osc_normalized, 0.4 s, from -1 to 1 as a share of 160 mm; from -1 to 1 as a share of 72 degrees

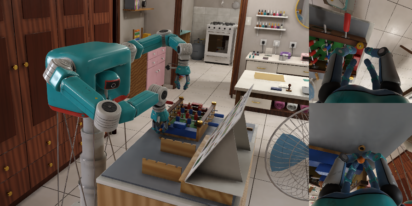R 399 6 53, -1 31 -95, -90 41 15, 13, tips 0 -13 124, 14 0 124, 0 14 124, -13 0 123. L 349 378 167, -1 1 -100, -89 45 1, 31, tips 0 22 123, 22 0 123, 0 -23 123, -22 0 123. Base. Camera 963 -1267 675, -41 85 -33, 90 44 4

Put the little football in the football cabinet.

[0.002, 0.024, 0.287, -0.016, -0.012, 0.073, 1.00, 0.000, 0.001, -0.006, -0.002, 0.000, -0.006, 0.000, 0.000, 0.000, 0.000, 0.000, 0.000, 0.000, 0.000, 0.000, 0.000, 0.000, 0.000, 0.50, 0.000, 0.000, 0.000, 0.000, 0.000, 0.000, 0.000, 0.000, 0.000, 0.000, 0.000, 0.000, 0.000, 0.000, 0.000]
